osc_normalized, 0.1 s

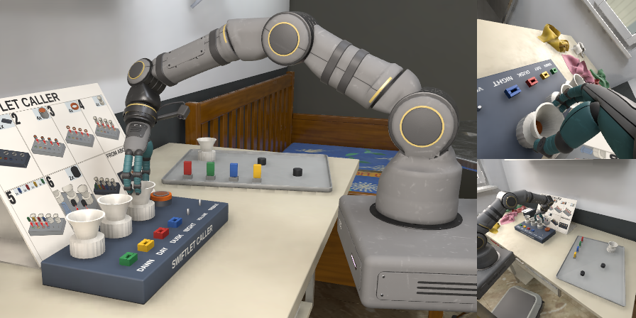R 553 -81 108, 0 0 -100, 8 100 0, 54, tips 13 5 105, 20 72 105, 5 72 105. Base. Camera 314 853 395, 5 -97 -24, -100 -6 1

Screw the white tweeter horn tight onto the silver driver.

[0.000, 0.000, 0.000, 0.000, 0.000, 0.000, 0.03, 0.002, 0.022, 0.000, -0.006, -0.010, 0.000, 0.000, -0.013, 0.001, 0.000, 0.000, 0.000]
